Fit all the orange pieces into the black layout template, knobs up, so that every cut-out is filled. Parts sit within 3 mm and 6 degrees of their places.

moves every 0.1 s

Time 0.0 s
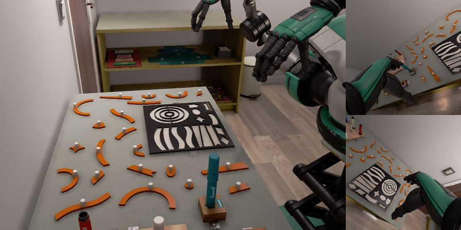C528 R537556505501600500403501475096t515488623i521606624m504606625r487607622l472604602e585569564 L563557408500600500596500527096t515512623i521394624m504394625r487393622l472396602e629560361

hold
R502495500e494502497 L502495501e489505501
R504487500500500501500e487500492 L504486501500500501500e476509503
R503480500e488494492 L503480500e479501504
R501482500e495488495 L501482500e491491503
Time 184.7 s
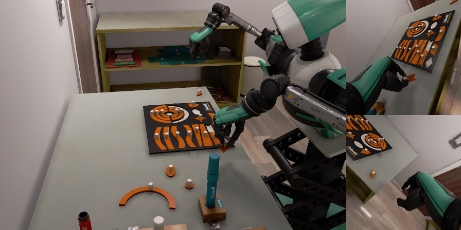C528 R533608583501600501408501460015t515525624i515568625m506544574r491540565l479539559e619600628 L541619435499600500591501458000t515463624i516442625m507456564r490459558l478459552e627592372

L496499537500479501500e464483505
L496501537500478501500e458484509
L494500536501478500500e456481514
L494499536501478500500
L495498536500478500500
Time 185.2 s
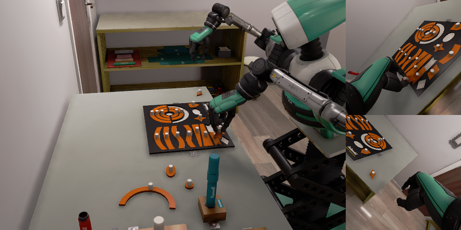C528 R533608583501600501408501460015t515525624i515568625m506544574r491540565l479539559e619600628 L539619453498600500600502494000t515463624i516442625m507456564r490459558l478459552e607582378

L495499536500478501500
L495501536500479501500
L495503535500480501500e455480540
L495506532500481500500e461483540
L497510525500485500500
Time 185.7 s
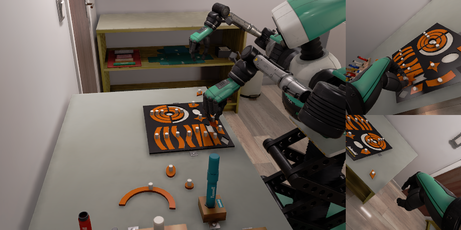C528 R533608583500600501408501460015t515525624i515568625m506544574r491540565l479539559e619600628 L536620471497600499596503529000t515463624i516442625m507456564r490459558l478459552e583572395

L498516515500491500500
L499515506500496500500
L500512501
L501506500
L501502500
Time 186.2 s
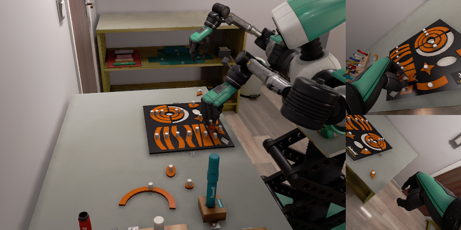C528 R533608583501600501408501460015t515525624i515568625m506544574r491540565l479539559e619600628 L535626475498600498593503537000t515463624i516442625m507456564r490459558l478459552e578573401

L500501500501500500500
hold
hold
hold
L500500500
L500503500
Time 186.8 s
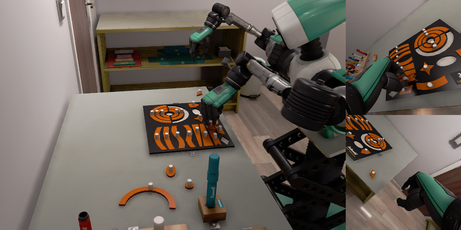C528 R533608583501600501408501460015t515525624i515568625m506544574r491540565l479539559e619600628 L535626475498600499593503537000t515463624i516442625m507456564r490459558l478459552e578573401

L500504500
L500504500
L500504500
L500504500
L500504500
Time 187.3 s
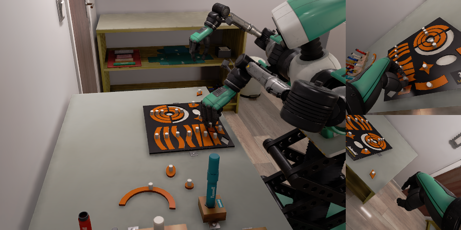C528 R533608583501600501408501460015t515525624i515568625m506544574r491540565l479539559e619600628 L535629475498600499593503537000t515463624i516442625m507456564r490459558l478459552e577575401

hold
L501501500
hold
hold
hold
L500499500t501496499i500503499
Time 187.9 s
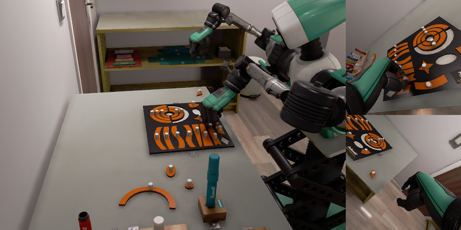C528 R533608583501600501408501460015t515525624i515568625m506544574r491540565l479539559e619600628 L535629475498600499593503537000t515463624i516442625m507456564r490459558l478459552e577575401

L500498500t500499500i500501500
Lt500501500i500499500
Lt500502500i500499500
L500499500t500502500i500498500
Lt500503500i499497500
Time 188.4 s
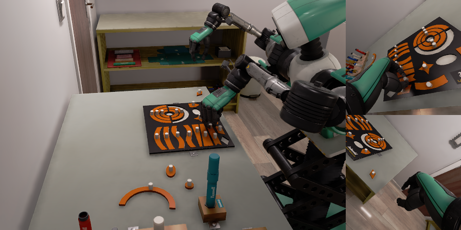C528 R533608583501600501408501460015t515525624i515568625m506544574r491540565l479539559e619600628 L535629475498600499593503537003t515466625i516439626m507456564r490459558l478459552e577575401

Lt500508500i499492500m500501503r500500502l500501502
Lt500508500m500503504l501502503
Lm500500506r500501506l501502503
Lm499500505l501502503
Lr500501505l500500502
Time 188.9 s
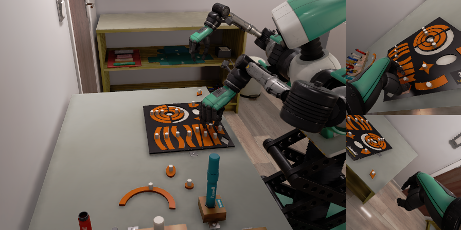C528 R533608583501600501408501460015t515525624i515568625m506544574r491540565l479539559e619600628 L535629475498600499593503537015t515474625i515432626m506457571r490460564l479462557e577575401

L500495499m500500502r500500502l500500502
L500486498500501500500m500500502r500500502
L496480487500502500500l501500502e514493487
L491482469500503500500m500499502e525499474
L486488452500504499500e535507464
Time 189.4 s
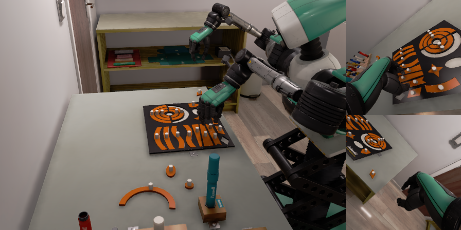C528 R533608583501600501408501460015t515525624i515568625m506544574r491540565l479539559e619600628 L533622467498600499594502535015t515474625i515431626m506457573r490460566l479461559e582573396

L484494444500505499500
L483497442500505500500
L483500441500505500500
L483499441500506500500
L483499441500506500500
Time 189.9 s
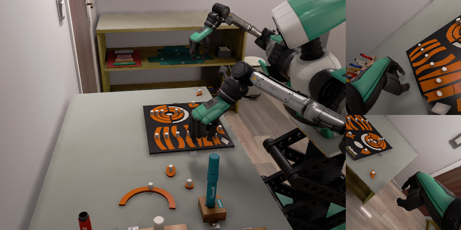C528 R533608583501600501408501460015t515525624i515568625m506544574r491540565l479539559e619600628 L524621438499600500597501525015t515474625i515431626m507457574r490460566l479461559e602582380

L483499442500505500500e532511485
L483499442500505500500e527509490
L483500445499505500500e522508492
L485502450499505500500
L489505461499504500500
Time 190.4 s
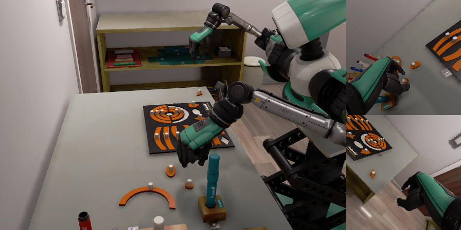C528 R533608583501600501408501460015t515525624i515568625m506544574r491540565l479539559e619600628 L517621412500600499598500518015t515474625i515431626m507457574r490460566l479461559e615587375

L493507474
L496507486500501500500
L498505495
L500503499
L501502500
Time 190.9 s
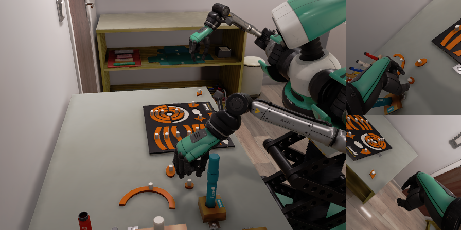C528 R533608583501600501408501460015t515525624i515568625m506544574r491540565l479539559e619600628 L515624405500600499599500515015t515474625i515431626m507457574r490460566l479461559e616589374

hold
hold
L500500501
hold
hold
L499507501t500496500i500504500
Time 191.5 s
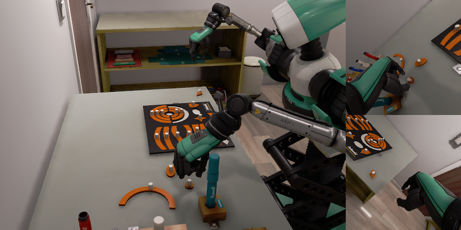C528 R533608583501600501408501460015t515525624i515568625m506544574r491540565l479539559e619600628 L515625405500600499599500515015t515474625i515431626m507457574r490460566l479461559e616589374

L499514501t500494500i500507500
L499515501t500494500
L500510500t500495500i501507500
L500505500t500495500i501507500
Lt500495500i501507500
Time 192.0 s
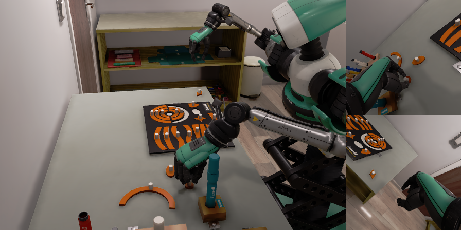C528 R533608583501600501408501460015t515525624i515568625m506544574r491540565l479539559e619600628 L515630405500600499599500515003t515467625i516441626m507457574r490460566l479461559e616590374

Lt500495500i501507500
Lt501496498i501505498
Lt501492497i502509496m500500498r500500497l500499498
Lm500500497l500500497
Lt500490497i501509497m500500497r500500497
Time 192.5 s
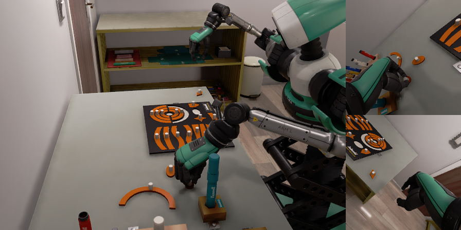C528 R533608583501600501408501460015t515525624i515568625m506544574r491540565l479539559e619600628 L514630405500600499599500515000t515465624i517444626m507457572r490460564l479461557e616590374

Lm500500497r500500497l501500498
hold
Lt501492498m500500497r500500497l501499498
hold
Lm500500497r500499497l500499498
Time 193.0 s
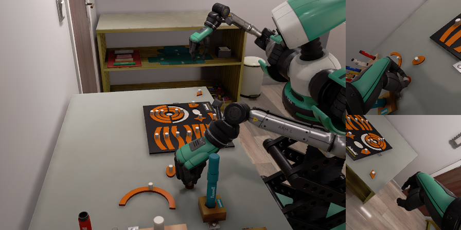C528 R533608583501600501408501460015t515525624i515568625m506544574r491540565l479539559e619600628 L515630405500600499599500515000t515465624i516444626m507456568r490460560l479460554e616590374

hold
L500494501
L500485501m500499498r500499499l500499499
L499477509500502501500
L497473525500506500500
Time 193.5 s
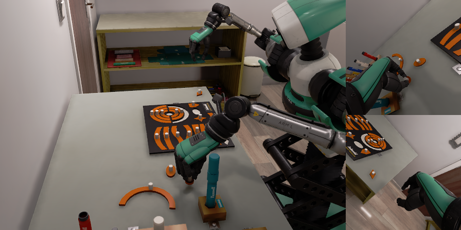C528 R533608583501600501408501460015t515525624i515568625m506544574r491540565l479539559e619600628 L514626406500600499599500515001t515465625i516444626m507455565r490458558l479459552e616589374

L494476542500511500500e478486507
L492486554499514500500e472485511
L491495559499515500500e472488511
L492498561500515500500e469490514
L492499561500514500500e468492516
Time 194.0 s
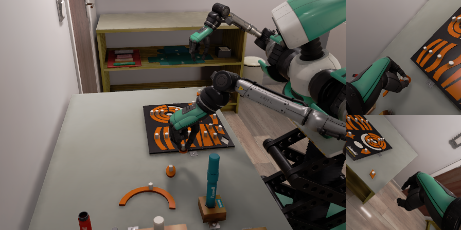C528 R533608583501600501408501460015t515525624i515568625m506544574r491540565l479539559e619600628 L510619432500600498600500492001t515465625i516444626m507455565r490458558l478459552e602583379

L491499561500515501500e467492519
L491500561500515501500e466493522
L492500560501515500500e467494524
L492500561501515500500e468494526
L491499560500515501500
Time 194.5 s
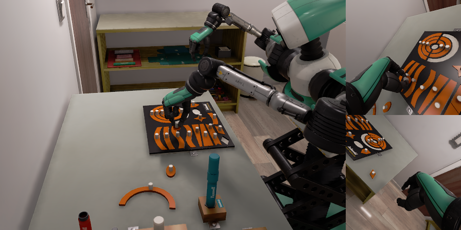C528 R533608583501600501408501460015t515525624i515568625m506544574r491540565l479539559e619600628 L506619463499600498594500467001t515465625i516444626m507455565r490458558l478459552e585579391

L491499560500515501500
L491498560500515501500
L492501559500514501500e473497537
L492504556501513501500
L494509545501511501500
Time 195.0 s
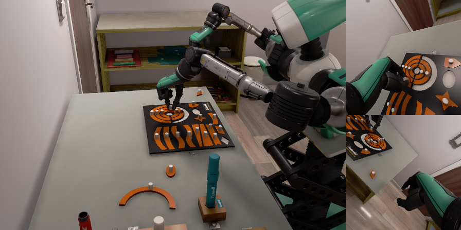C528 R533608583500600501408501460015t515525624i515568625m506544574r491540565l479539559e619600628 L501619492497600498583501444001t515465624i516444626m507455565r490458558l478459552e570578409

L496516529500507500500
L498517513500503500500
L500514503
L500507500
L500503499
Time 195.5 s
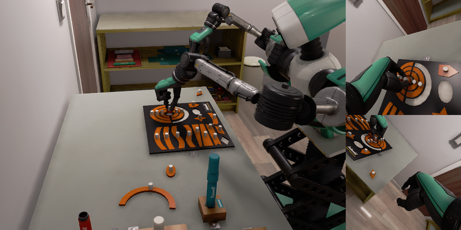C528 R533608583501600501408501460015t515525624i515568625m506544574r491540565l479539559e619600628 L500626500498600498579501439001t515465625i516444626m507455565r490458558l478459552e566582415

L500501500500500501500
hold
hold
hold
L500501500500501499500
